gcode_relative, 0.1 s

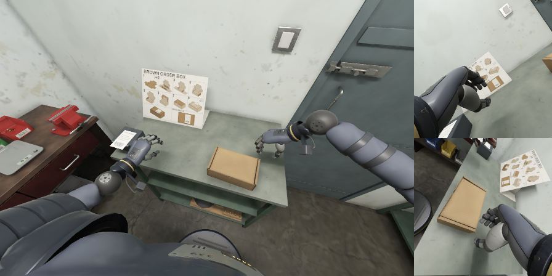R 501 -140 990, -3 -10 -99, 27 96 -11, 40, tips 15 20 124, 21 74 125, 4 75 126, -12 75 122, -28 77 109. L 418 323 977, 70 -11 -71, -70 11 -71, 28, tips 15 -26 124, 21 -68 126, 4 -69 125, -12 -69 122, -27 -71 109. Base. Head 15 50. Camera 124 20 1475, 62 17 -77, 26 -97 0

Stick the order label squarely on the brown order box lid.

T1 G91 G1 X0.0 Y0.0 Z0.0 A0.0 B0.0 C0.0 S40.1
T2 G91 G1 X-5.4 Y21.4 Z1.5 A0.0 B0.0 C0.6 S27.5
